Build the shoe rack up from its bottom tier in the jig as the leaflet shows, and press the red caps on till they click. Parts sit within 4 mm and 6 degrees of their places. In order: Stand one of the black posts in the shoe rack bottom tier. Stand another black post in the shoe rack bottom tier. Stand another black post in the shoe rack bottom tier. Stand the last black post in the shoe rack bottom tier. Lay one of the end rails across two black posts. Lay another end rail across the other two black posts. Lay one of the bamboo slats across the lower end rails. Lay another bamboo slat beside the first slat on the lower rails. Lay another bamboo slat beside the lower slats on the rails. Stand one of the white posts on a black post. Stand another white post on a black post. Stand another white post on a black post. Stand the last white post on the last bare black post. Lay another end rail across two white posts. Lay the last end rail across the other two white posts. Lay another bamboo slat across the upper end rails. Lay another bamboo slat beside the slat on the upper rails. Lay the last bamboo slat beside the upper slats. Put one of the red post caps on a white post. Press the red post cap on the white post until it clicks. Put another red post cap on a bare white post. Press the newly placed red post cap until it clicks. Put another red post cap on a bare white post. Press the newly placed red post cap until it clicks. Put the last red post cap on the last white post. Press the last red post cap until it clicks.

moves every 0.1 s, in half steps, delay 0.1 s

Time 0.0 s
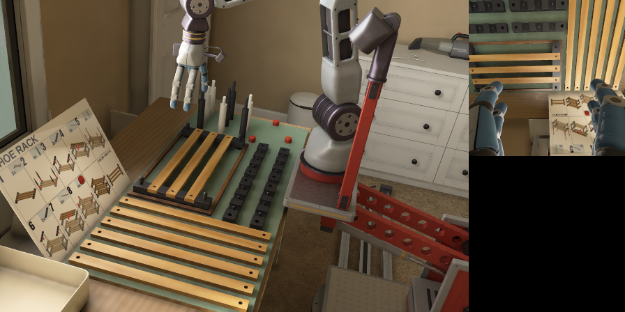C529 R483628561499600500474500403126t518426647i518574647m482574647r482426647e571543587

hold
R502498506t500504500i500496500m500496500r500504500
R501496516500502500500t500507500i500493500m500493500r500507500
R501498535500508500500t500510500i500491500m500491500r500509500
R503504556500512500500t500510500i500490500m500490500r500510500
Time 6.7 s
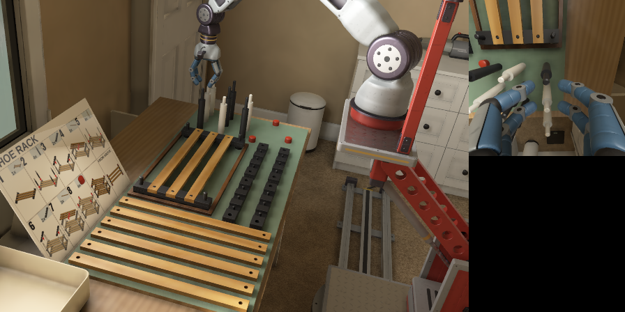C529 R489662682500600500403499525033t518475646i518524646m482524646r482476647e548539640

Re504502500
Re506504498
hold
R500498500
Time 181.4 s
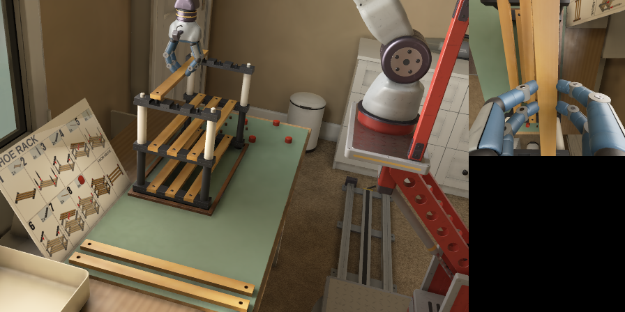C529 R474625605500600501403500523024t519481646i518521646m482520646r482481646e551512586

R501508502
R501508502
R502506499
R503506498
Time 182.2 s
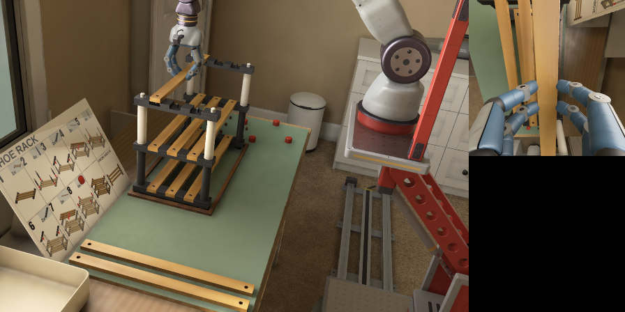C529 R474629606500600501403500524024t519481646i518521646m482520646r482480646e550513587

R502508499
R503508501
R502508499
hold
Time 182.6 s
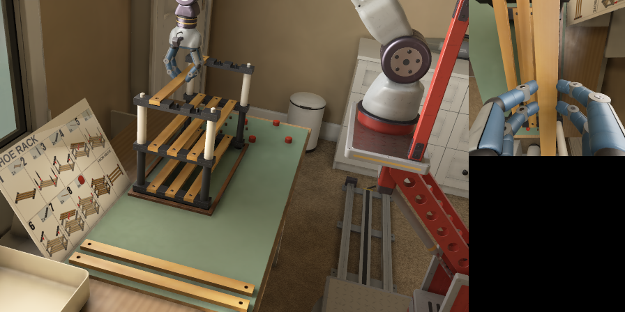C529 R474630606500600501403500524024t519481646i518521646m482520646r482480646e549514587

hold
R500502500
hold
Rt500509497i500485495m500485495r500515495
Rt500501500i500498500m500498500r500502500
R500500500t500499500i500501500m500501500r500499500
R500500500
R500498500t500500499
Rt500499500i500501500m500501500r500499500
R500494500t500496500i500503500m500503500r500497500
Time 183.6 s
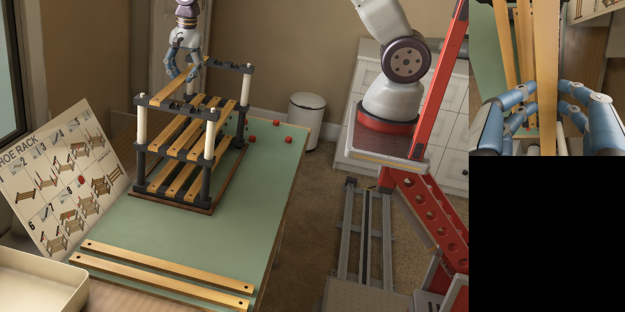C529 R474630606500600501403500524029t519479646i518523646m482523646r482478646e549514587

R500488500i500504500m500504500r500496500
R501472497i500502500m500502500
R499450491t500499500
R500438474t500499500
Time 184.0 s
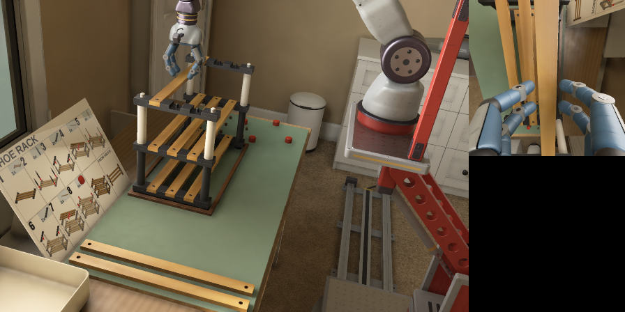C529 R474626605500600501403500524036t519475646i518526646m482526646r482475646e550512587

R501442447
R501456421m500501500
R505472404
R504490395500494500500
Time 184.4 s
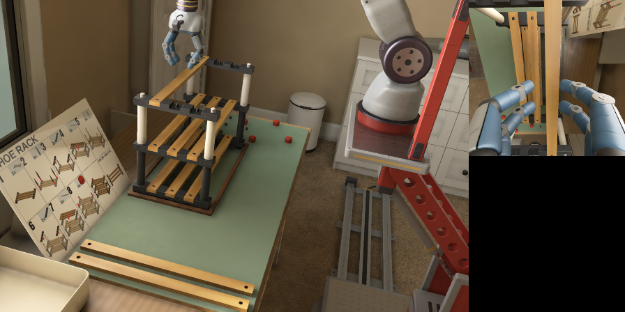C529 R475615592500600501403499524036t519474646i518526646m482526646r482474646e555506581

R504502392500486500500r500499500
R503510394499480498500
R503514394499472498500
R503520394500466500500
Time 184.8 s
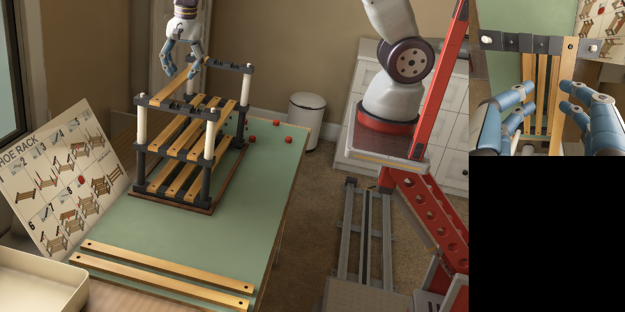C529 R475615569500600501401500513036t519474646i518526646m482527646r482473646e557505570

R504524395498464501500
R505526397498464501500
R505528397499464498500
R504530395499464498500
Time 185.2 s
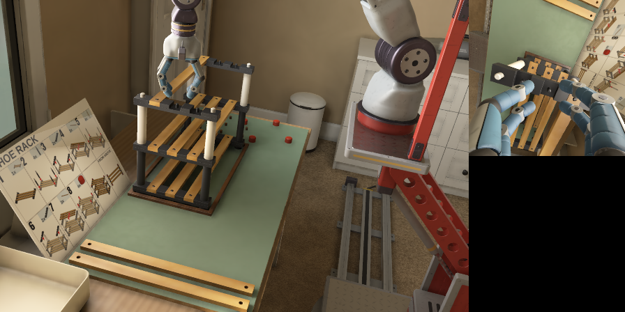C529 R476620547500600501401500486036t519474646i518526646m482527646r482473646e555506560

R503536398498466501500
R504538400498466501500
R504542402500464500500
R503548405500464500500
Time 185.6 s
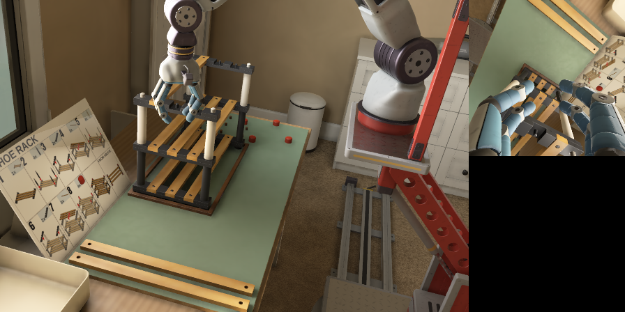C529 R477628525500600501408500461036t519474646i518526646m482527646r482473646e552511548

R504552407498464501500
R504558410497464499500
R504562414498464501500
R503570420500464500500
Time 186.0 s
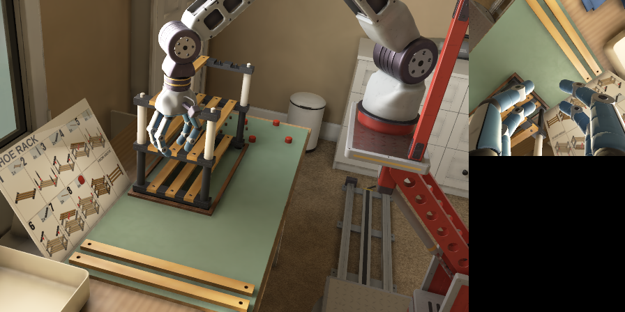C529 R478640505500600501422500438036t519474646i518526646m482527646r482473646e548520537

R503576424500464500500
R502582432498464501500
R503586438498464501500
R502592448498464501500
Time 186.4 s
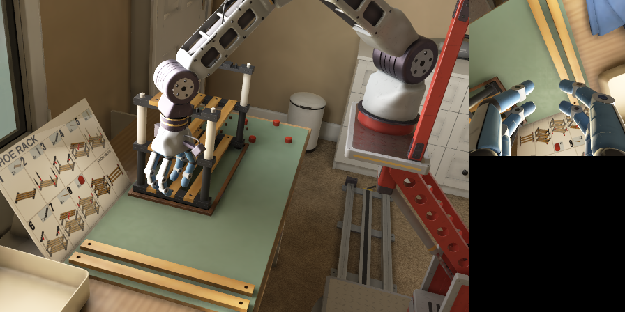C529 R478657489499600501441500419036t519474646i518526646m482527646r482473646e543533525

R502598456500464500500
R502600466500466500500
R502604473498470501500
R501598483498476501500
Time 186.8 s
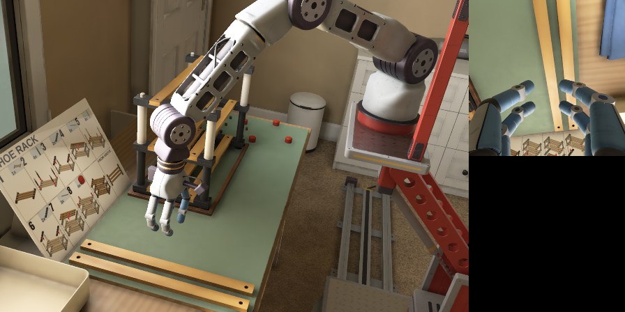C529 R479678480500600501464501407036t519474646i518526646m482527646r482473646e539550517

R501588490498482501500
R500570496498490501500
R502548499
R500526500
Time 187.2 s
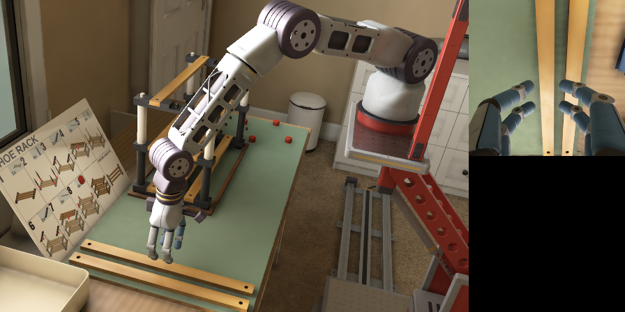C529 R479695478499600500475500403036t519474646i518526646m482527646r482473646e536565513

R500510500
hold
hold
R500508500
R500518500
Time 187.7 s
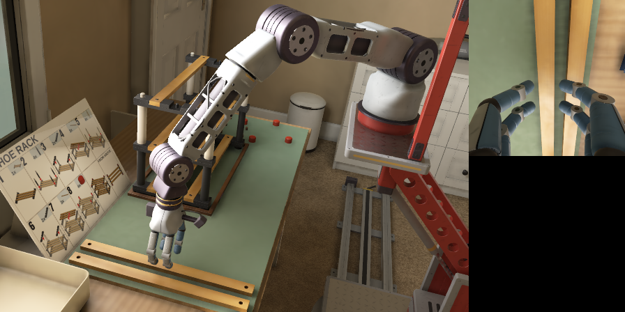C529 R479697478499600500475500403036t519474646i518526646m482527646r482473646e535567513

R501530502502500499500
R501536502t500501500i500499500m500499500r500501500
R500534500t500504500i500496500m500496500r500505500
R500522500t500504500
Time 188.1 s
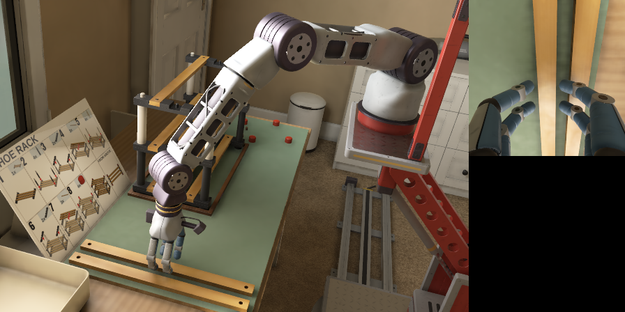C529 R479703478500600501475500403036t519474646i518526646m482527646r482473646e534572513

R500510500t500504500i500496500m500496500r500505500
R500504500t500504500i500496500m500496500r500505500
Rt500502500i500496500m500496500r500505500
Rt500499500i500501500m500495500r500505500
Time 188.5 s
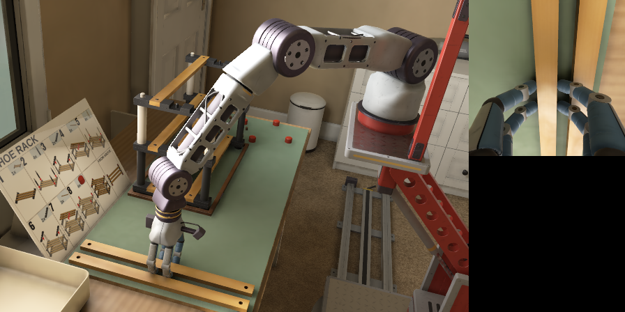C529 R479706478499600500475500403028t519479647i518522647m482522647r482478647e534575512

Rm500501500r500506500
Rt500505498i500494498m500494498r500507498
R500504500500500500500t500513496i500483494m500483494r500517493
R500504500t500518494i500474490m500474490r500526489
R500502500t500518493i500474489m500474489r500527488
R501492502
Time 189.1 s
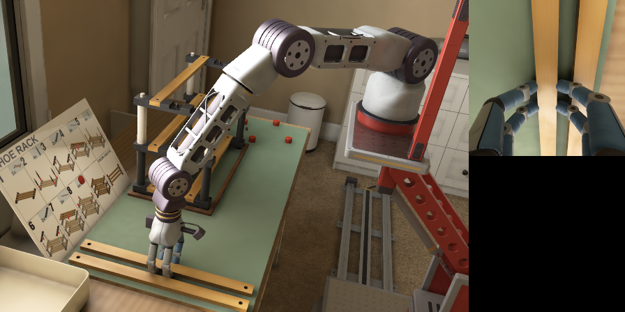C529 R479706478499600501475500403024t519481646i518521646m482521646r482480646e534575512

R501478502r500526489
R499454498
R499436498
R500426500
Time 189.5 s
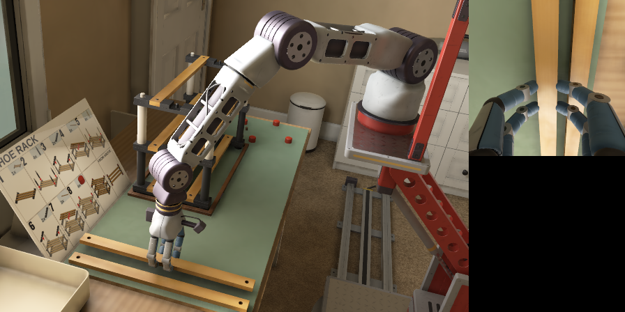C529 R479699478499600500475500403024t519481646i518521646m482521646r482481646e535571513

R500424500
R499424498
R500424500
R498424501
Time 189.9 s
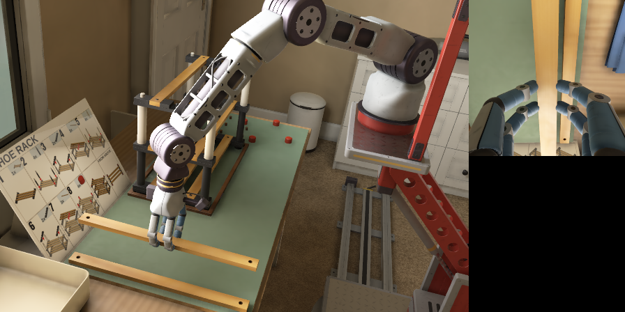C529 R479683478499600500475500403024t519481646i518521646m482521646r482481646e537558514

R499424503500502500500
R500424504500504500500
R501422509500508500500
R500424512500512500500
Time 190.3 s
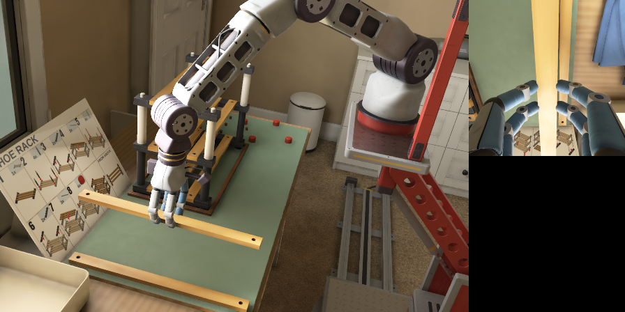C529 R479667479499600500473500404024t519481646i518521646m482521646r482481646e541546517

R503424515502516499500
R503424519501520497500
R503424527499524498500
R503424534500528500500
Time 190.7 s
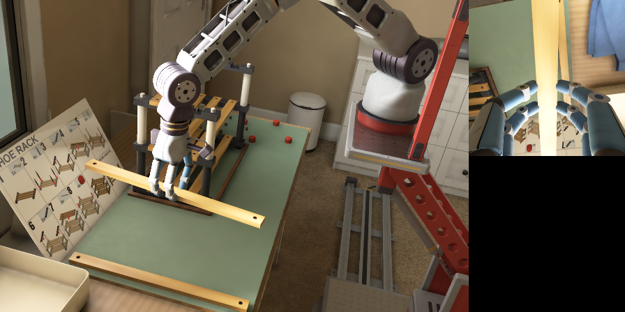C529 R480650483500600500460500408024t519481646i518521646m482521646r482481646e545534521

R504422540500530500500
R506422551502530499500
R510426563502532499500
R510432574500534500500
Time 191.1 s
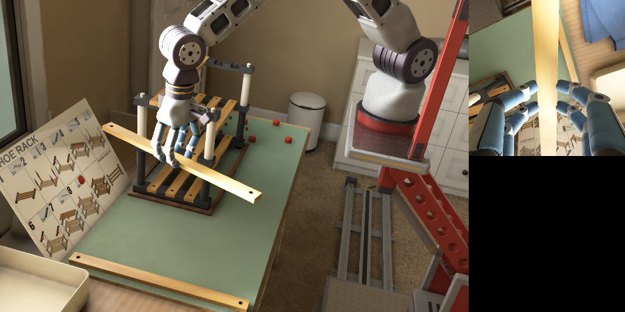C529 R481634493500600501441500419024t519481646i518521646m482521646r482481646e550522528

R511436583500534500500
R512446592502536499500
R512458597501536497500
R513468601499534498500
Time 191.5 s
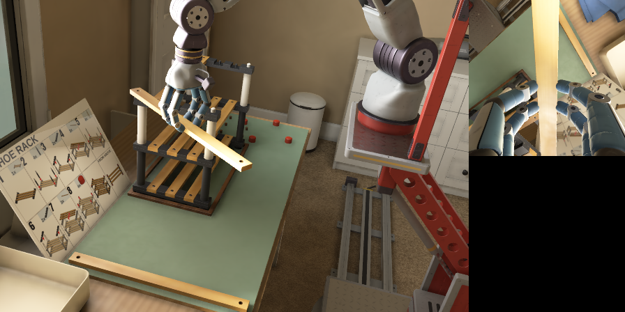C529 R483621511500600501422500437024t519481646i518521646m482521646r482481646e557510540

R511476602500534500500
R511484605502536499500
R507490607502536499500
R507494607502534499500
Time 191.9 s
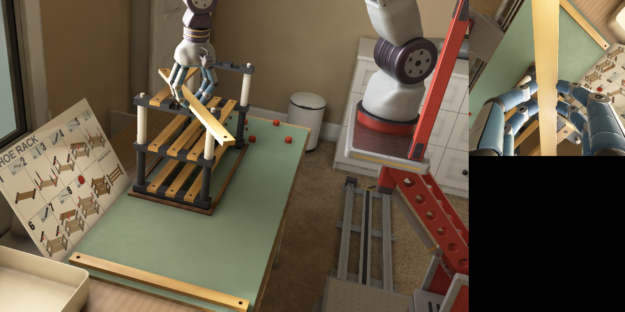C529 R486617534500600500408500460024t519481646i518521646m482521646r482481646e561503552

R506496605502534499500
R506498605502536499500
R506500608500536500500
R503502608501536502500
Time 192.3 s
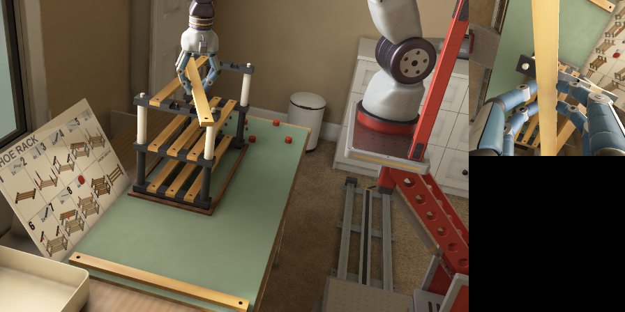C529 R487616557501600500401501485024t519481646i518521646m482521646r482481646e563500562

R502502606503534501500
R503502605502534499500
R502504606502534499500
R501508604500528500500
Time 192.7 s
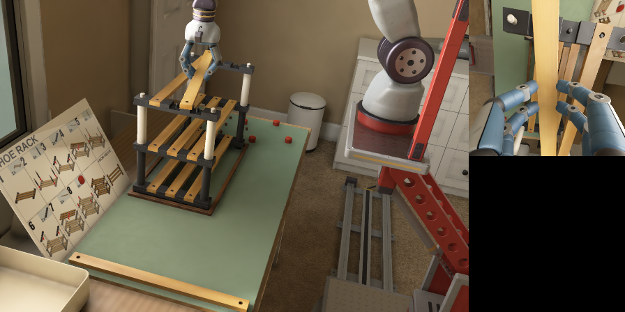C529 R488617580501600500401501511024t519481646i518521646m482521646r482481646e564500572

R499514598500522500500
R498520582502516499500
R499526560503508501500
R502528532
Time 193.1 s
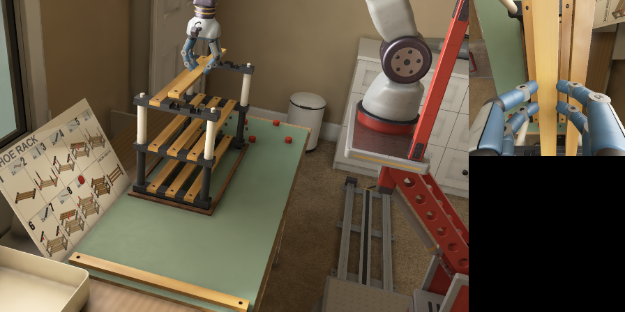C529 R487620599501600500403501526024t519481646i518521646m482521646r482481646e561502582

R502524511t500518492r500525489
R500514500500500500500
hold
hold
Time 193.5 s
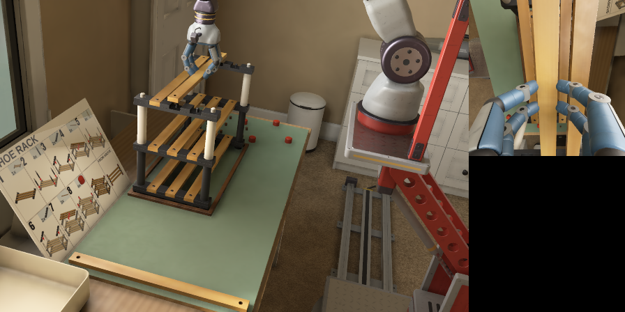C529 R488625602501600500404501527024t519481646i518521646m482521646r482481646e559504584

hold
R500502500
R503506501500496500500
R503508501
R502508499501498502500
R500508500
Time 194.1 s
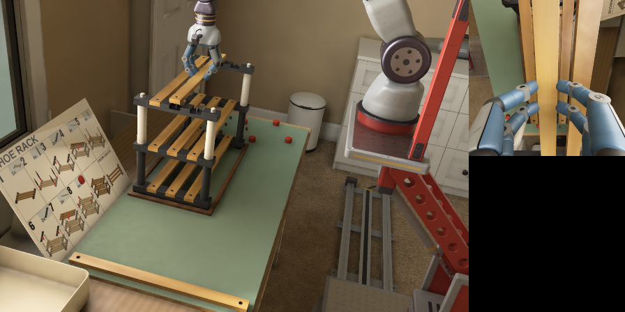C529 R488626602501600500403501525024t519481646i518521646m482521646r482481646e559504584

R500506500
R501506502
R504506500
R502508499
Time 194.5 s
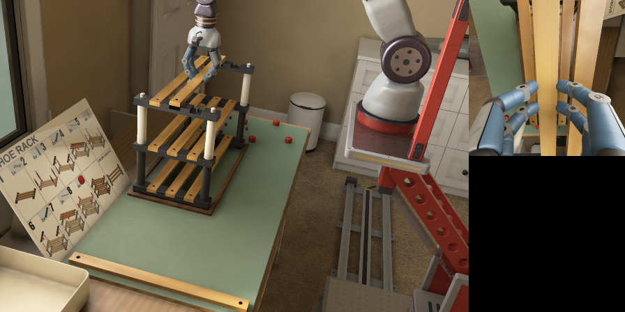C529 R488627602500600501403500525024t519481646i518521646m482521646r482481646e558505584

R496506500
R496506500
R500504500
R502506499
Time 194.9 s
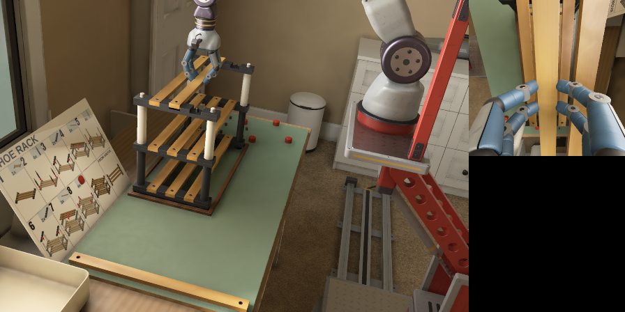C529 R488629602500600501403500525024t519481646i518521646m482521646r482481646e557506585

R500508500
R500508500
hold
hold
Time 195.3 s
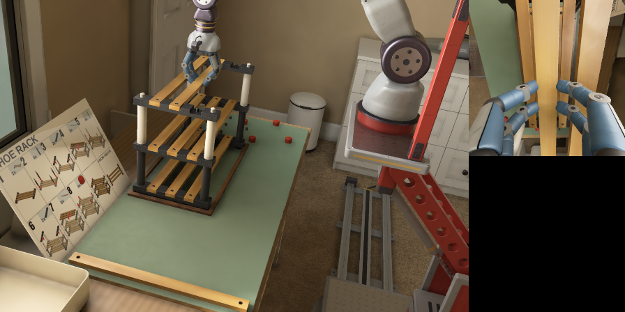C529 R488631602500600501403500525024t519481646i518521646m482521646r482481646e557506585

hold
Rt500509497i500486496m500486496r500513496
R500500500t500500501i500499500m500499500r500501500
R500498500t500499500i500501500m500501500r500499500
hold
R500498500t500500499i500500499m500500499r500500499
R500496500t500499500i500501500m500501500r500499500
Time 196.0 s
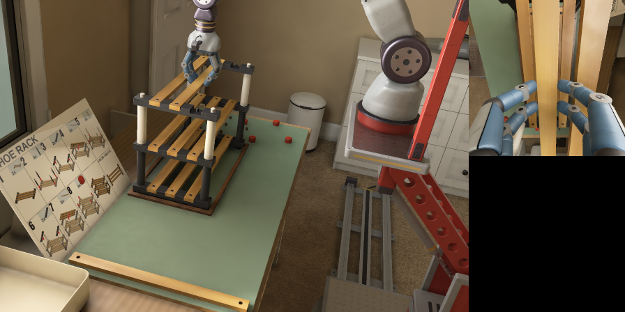C529 R488630602500600501403500525028t519479646i518523646m482523646r482478647e557506585

R500490500t500497500i500503500m500503500r500497500
R500480500i500503500m500503500
R500458493t500498500i500502500m500502500r500497500
R498440482t500498500r500498500
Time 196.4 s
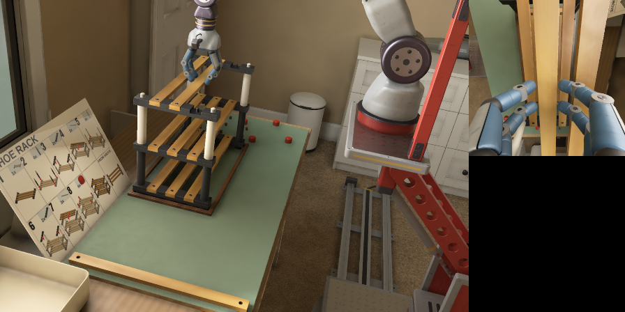C529 R488628602500600501403500525033t519476646i518525646m482525646r482476647e558505585

R495438456r500498500
R490450430m500501500
R488470408499498498500t500499500
R488490396499494498500
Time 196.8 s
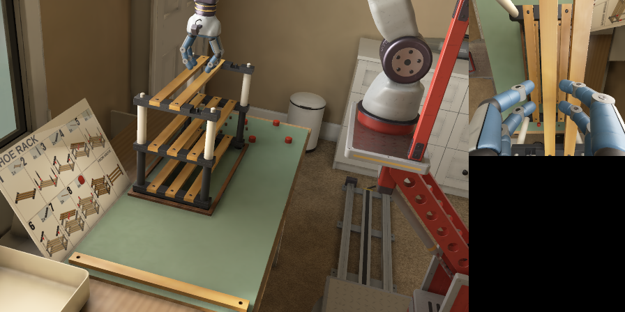C529 R487616593500600501403500525036t519474646i518526646m482526646r482474647e563500579

R489506391500488500500
R492514391498480501500
R490520392498472501500
R488524393500466500500
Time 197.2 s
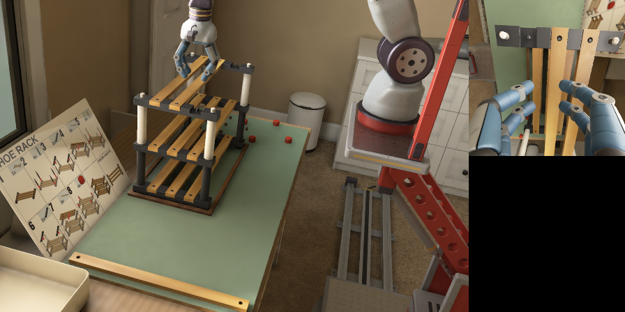C529 R485616570500600501401500516036t519474646i518526646m482526646r482474647e562500569

R488526393500464500500
R489530395498464501500
R490532397497464499500
R490534397499464498500
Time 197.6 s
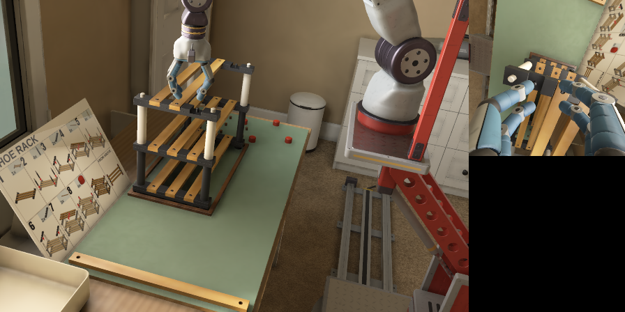C529 R482622547500600501400500490036t519474646i518526646m482526646r482474647e558504558

R490536397498464501500
R490538397498464501500
R491542398498464501500
R490546399500464500500
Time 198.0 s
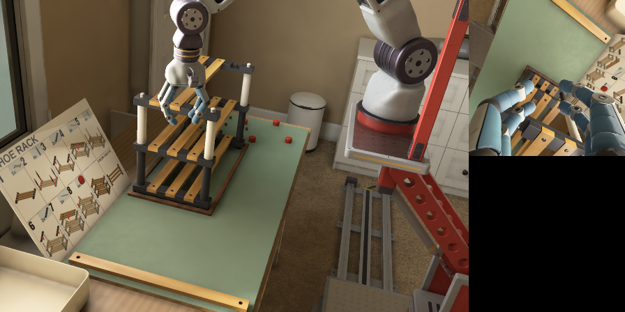C529 R480629525500600501407500464036t519474646i518526646m482527646r482474647e553511547

R492548403500464500500
R491552406498464501500
R492556407498464501500
R492560407498464501500
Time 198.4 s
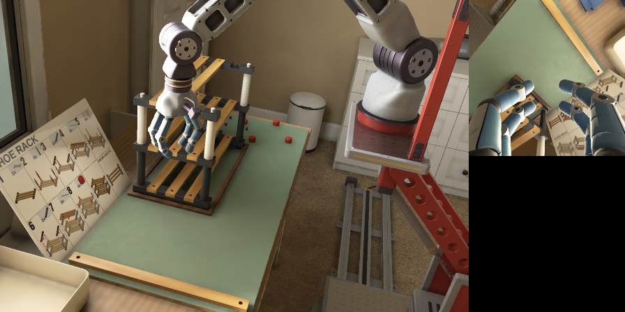C529 R479640503500600501420500440036t519474646i518526646m482527646r482474647e548521534

R493566412498464501500
R495570418498464501500
R493578423498464501500
R495582429500464500500
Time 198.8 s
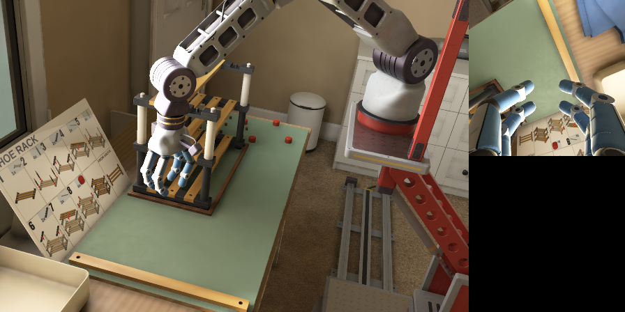C529 R477654484500600500439500421036t519474646i518526646m482527646r482474647e543536522

R496588438500464500500
R497594444498464501500
R496600457498470501500
R498602468498476501500
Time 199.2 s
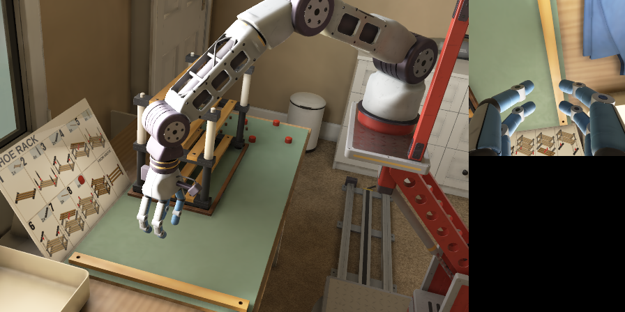C529 R476672470500600501462500407036t519474646i518526646m482527646r482474647e540554512

R499594479498484501500
R498582489498492501500
R500560496
R500536500
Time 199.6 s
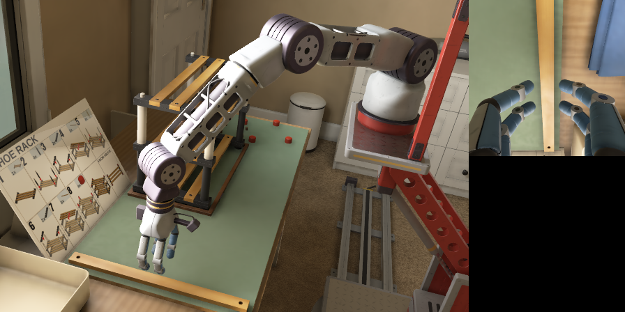C529 R476692465500600500475500403036t519474646i518526646m482527646r482474647e537573508

R500514500
hold
R500500500
hold
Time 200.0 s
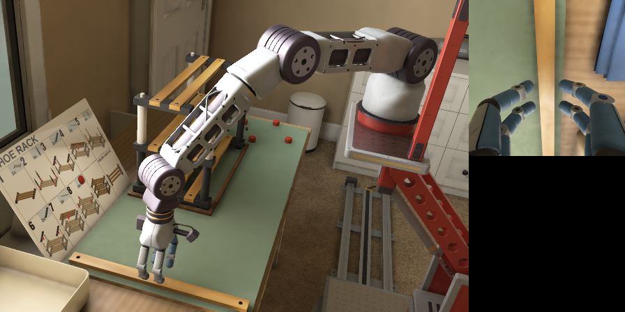C529 R476697465499600500475500403036t519474646i518526646m482527646r482474647e537577508

R500502500
R500508500
R498516501503500501500
R498528501
R500536500t500501500m500499500r500502500
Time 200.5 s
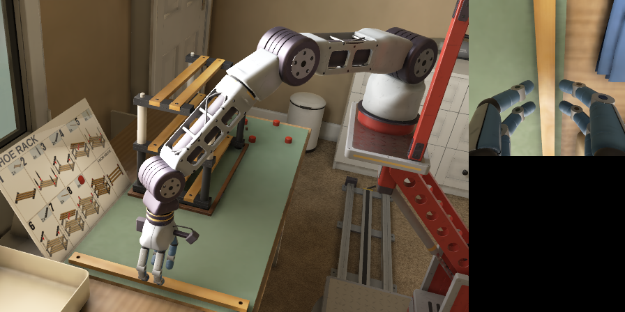C529 R475699465499600500475500403036t519474646i518526646m482527646r482474647e537579508

R500534500t500504500i500496500m500496500r500505500
R500522500
R500512500t500504500m500496500r500505500
Rt500504500i500496500m500496500r500505500
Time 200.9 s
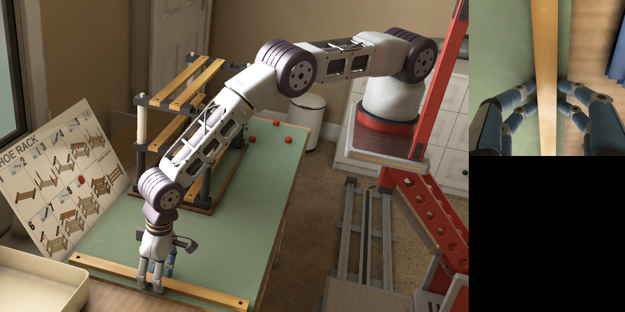C529 R475706465499600501475501403031t519477646i518523646m482524646r482477647e537585507

Rt500504501i500496501
Rt500499500i500501500m500495500
Rt500501500i500499500m500499500r500502500
Rt500509497i500490497m500489497r500511496
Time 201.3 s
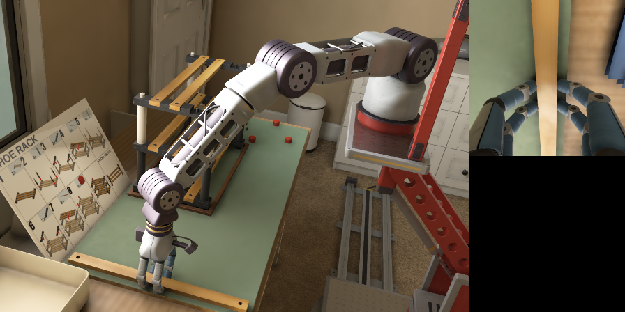C529 R475706465499600501475501403029t519478647i518522647m482522647r482479647e537585507

Rt500516494i500479492m500480492r500521491
Rt500519492i500473489m500473488r500527488
R501502502
R501492502
R501478502
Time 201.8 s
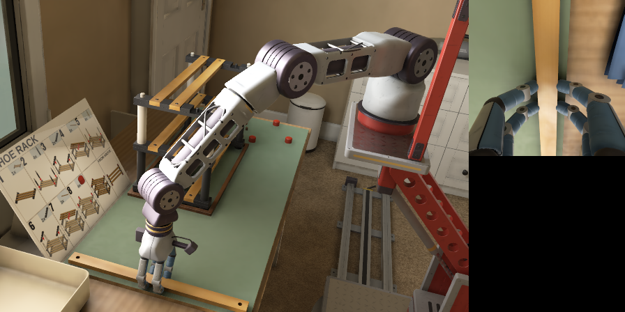C529 R475706465499600501475500403024t519481646i518521646m482521646r482481646e537585507

R500454500
R500434500
R499424498
R497422499
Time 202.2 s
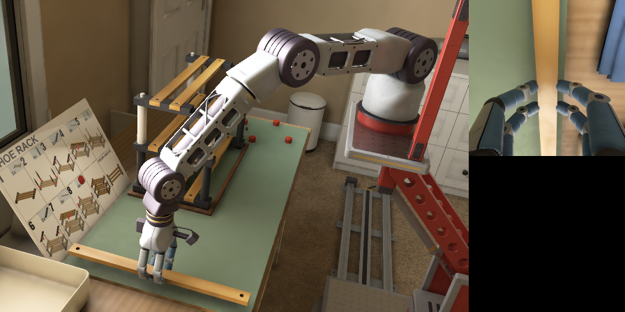C529 R475697465499600501475500403024t519481646i518521646m482521646r482481646e537577508

R498422501
R499422503
R500422504
R502422506
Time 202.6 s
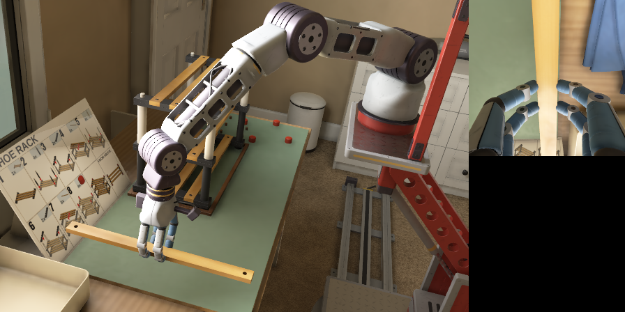C529 R475681465499600501475500403024t519481646i518521646m482521646r482481646e539563509

R504422509
R503424515
R504424521500504500500
R507422526500508500500
